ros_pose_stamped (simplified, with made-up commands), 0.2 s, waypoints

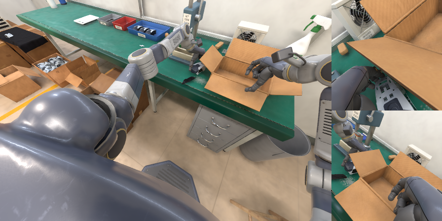R 552 -49 177, 8 28 -96, 92 34 18, 40, tips 15 7 121, 16 81 115, 7 43 75, -10 40 66, -22 39 60. L 743 204 37, -9 -22 -97, -90 43 -1, 96, tips 15 21 118, 21 -112 121, 4 -107 125, -13 -104 122, -27 -100 104. Camera 94 38 478, 46 30 -83, 54 -84 0
right_pose: {position: {x: 0.5524, y: -0.0488, z: 0.1774}, orientation: {x: -0.557, y: -0.817, z: -0.141, w: 0.045}}
right_gripper: {position: 0.0401}
right_thumb: {thumb_x: 0.0154, thumb_y: 0.0070, thumb_z: 0.1209}
right_index: {index_x: 0.0155, index_y: 0.0810, index_z: 0.1148}
right_middle: {middle_x: 0.0066, middle_y: 0.0432, middle_z: 0.0748}
right_ring: {ring_x: -0.0099, ring_y: 0.0398, ring_z: 0.0664}
right_little: {little_x: -0.0215, little_y: 0.0393, little_z: 0.0597}
left_pose: {position: {x: 0.7434, y: 0.2037, z: 0.0368}, orientation: {x: 0.528, y: -0.841, z: 0.069, w: 0.098}}
left_gripper: {position: 0.0960}
left_thumb: {thumb_x: 0.0148, thumb_y: 0.0206, thumb_z: 0.1178}
left_index: {index_x: 0.0211, index_y: -0.1120, index_z: 0.1205}
left_middle: {middle_x: 0.0045, middle_y: -0.1072, middle_z: 0.1246}
left_ring: {ring_x: -0.0128, ring_y: -0.1038, ring_z: 0.1219}
left_little: {little_x: -0.0269, little_y: -0.1003, little_z: 0.1043}

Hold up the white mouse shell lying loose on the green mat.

right_pose: {position: {x: 0.5548, y: 0.0355, z: 0.1419}, orientation: {x: -0.459, y: -0.878, z: -0.137, w: -0.011}}
right_gripper: {position: 0.0272}
right_thumb: {thumb_x: 0.0164, thumb_y: 0.0182, thumb_z: 0.1066}
right_index: {index_x: 0.0161, index_y: 0.0754, index_z: 0.1073}
right_middle: {middle_x: 0.0066, middle_y: 0.0432, middle_z: 0.0747}
right_ring: {ring_x: -0.0099, ring_y: 0.0398, ring_z: 0.0662}
right_little: {little_x: -0.0213, little_y: 0.0394, little_z: 0.0597}
left_pose: {position: {x: 0.7046, y: 0.2717, z: 0.0795}, orientation: {x: 0.469, y: -0.876, z: 0.093, w: 0.065}}
left_thumb: {thumb_x: 0.0141, thumb_y: 0.0178, thumb_z: 0.1189}
left_index: {index_x: 0.0205, index_y: -0.1080, index_z: 0.1220}
left_middle: {middle_x: 0.0054, middle_y: -0.1013, middle_z: 0.1265}
left_ring: {ring_x: -0.0127, ring_y: -0.1057, ring_z: 0.1218}
left_little: {little_x: -0.0277, little_y: -0.1033, little_z: 0.1022}
